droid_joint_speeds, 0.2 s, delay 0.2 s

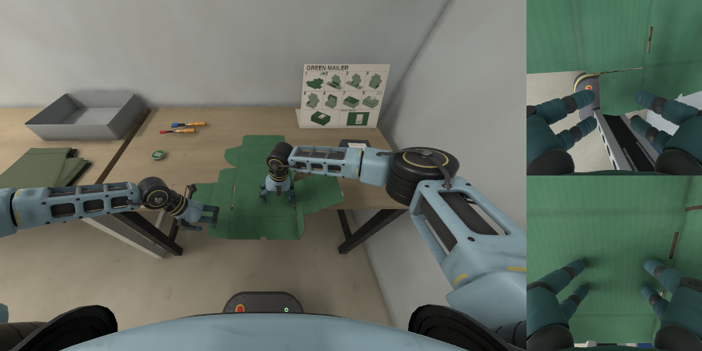R joints 78 19 -103 80 -99 71 -25, 481 -50 15, 0 0 -100, -1 -100 0, 70, tips 19 -43 129, 19 43 129, -19 44 129, -19 -43 129. L joints 90 67 -124 119 -88 41 -47, 367 183 26, 0 -42 -91, -1 -91 42, 40, tips 19 28 112, 19 -28 112, -19 -28 112, -19 28 112. Torso joints 710. Base. Head 0 52. Camera 126 1 603, 62 0 -79, 0 -100 0

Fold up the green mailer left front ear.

[0.00, 0.00, 0.00, 0.00, 0.00, 0.00, 0.00, 0.38, 0.000, 0.000, 0.000, 0.000, -0.005, 0.004, 0.000, 0.000, 0.000, 0.000, 0.000, 0.000, -0.08, -0.07, -0.02, -0.07, -0.03, -0.09, -0.01, 0.64, 0.000, 0.000, 0.000, 0.000, 0.000, 0.000, 0.000, 0.000, 0.000, 0.000, 0.000, 0.000, 0.000, 0.000, 0.000, 0.00, 0.00, 0.00]
